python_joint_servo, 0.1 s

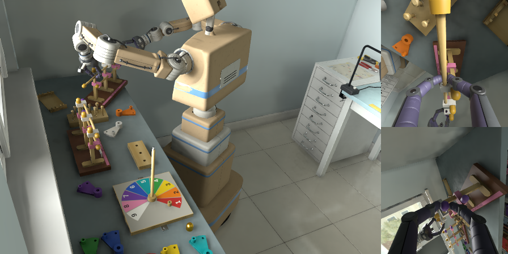R joints 91 20 -101 80 -10 5 -71, 563 57 183, 38 84 -38, -48 -17 -86, 14, tips 0 -15 146, 0 16 146. L joints 126 53 -117 84 -71 34 -35, 462 354 187, 13 -39 -91, 94 33 0, 6, tips 0 11 145, 0 -11 146. Torso joints 379. Base. Camera -777 1424 1051, 42 -70 -58, -82 -57 9
right.servo_j([1.589, 0.349, -1.763, 1.395, -0.174, 0.086, -1.246])
right.gripper.move(0.014)
right.move_thumb(0.000, -0.015, 0.146)
right.move_index(0.000, 0.016, 0.146)
left.servo_j([2.197, 0.932, -2.050, 1.466, -1.231, 0.597, -0.619])
left.gripper.move(0.006)
left.move_thumb(0.000, 0.011, 0.145)
left.move_index(0.000, -0.011, 0.146)
torso.move(0.379)
base.move(0.000, 0.000, 0.000)

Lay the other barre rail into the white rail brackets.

right.gripper.move(0.001)
right.move_thumb(0.000, -0.012, 0.145)
right.move_index(0.000, 0.011, 0.145)
left.servo_j([2.196, 0.934, -2.048, 1.467, -1.229, 0.597, -0.618])
left.gripper.move(0.010)
left.move_thumb(0.000, 0.015, 0.145)
left.move_index(0.000, -0.014, 0.146)
